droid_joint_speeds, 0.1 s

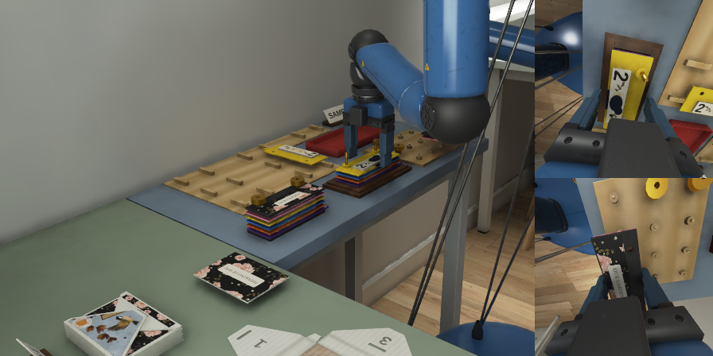R joints -11 -26 127 0 -102 -80, 269 -179 52, 0 0 -100, 100 1 0, 57. L joints -30 -13 118 0 -105 121, 311 80 51, 0 0 -100, 100 1 0, 75. Torso joints 666. Base. Camera -392 1066 504, 66 -65 -38, -71 -70 -6

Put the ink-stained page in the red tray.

[0.00, 0.00, 0.00, 0.00, 0.00, 0.00, 0.44, 0.00, 0.01, -0.03, 0.00, 0.02, 0.01, 0.20, 0.000, 0.000, 0.000, 0.00]
